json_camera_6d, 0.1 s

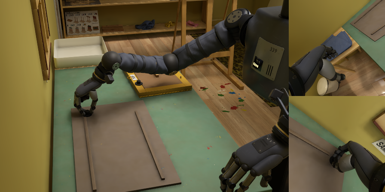R -223 57 1266, -1 88 48, -98 9 -17, 13, tips 15 32 125, 24 62 126, 6 58 124, -10 43 56, -22 42 51. L 221 194 713, 0 88 48, 98 -9 17, 72, tips 15 -3 125, 21 -90 125, 4 -91 125, -12 -91 122, -28 -93 108. Camera 688, 0 -88 -48
{"right": {"position": [-0.223, 0.057, 1.266], "rotation": [0.192, 0.473, -0.860, -0.981, 0.087, -0.171], "gripper": 0.013, "thumb": [0.015, 0.032, 0.125], "index": [0.024, 0.062, 0.126], "middle": [0.006, 0.058, 0.124], "ring": [-0.010, 0.043, 0.056], "little": [-0.022, 0.042, 0.051]}, "left": {"position": [0.221, 0.194, 0.713], "rotation": [-0.188, -0.472, 0.861, 0.982, -0.088, 0.166], "gripper": 0.072, "thumb": [0.015, -0.003, 0.125], "index": [0.021, -0.090, 0.125], "middle": [0.004, -0.091, 0.125], "ring": [-0.012, -0.091, 0.122], "little": [-0.028, -0.093, 0.108]}}

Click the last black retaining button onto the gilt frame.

{"right": {"position": [-0.223, 0.055, 1.266], "rotation": [0.191, 0.475, -0.859, -0.982, 0.088, -0.170], "gripper": 0.000, "thumb": [0.017, 0.052, 0.118], "index": [0.022, 0.050, 0.121], "middle": [0.005, 0.052, 0.121], "ring": [-0.011, 0.043, 0.056], "little": [-0.021, 0.041, 0.051]}, "left": {"position": [0.221, 0.194, 0.713], "rotation": [-0.187, -0.472, 0.861, 0.982, -0.088, 0.165], "gripper": 0.072, "thumb": [0.015, -0.004, 0.125], "index": [0.021, -0.090, 0.125], "middle": [0.004, -0.090, 0.125], "ring": [-0.012, -0.091, 0.122], "little": [-0.028, -0.093, 0.108]}}
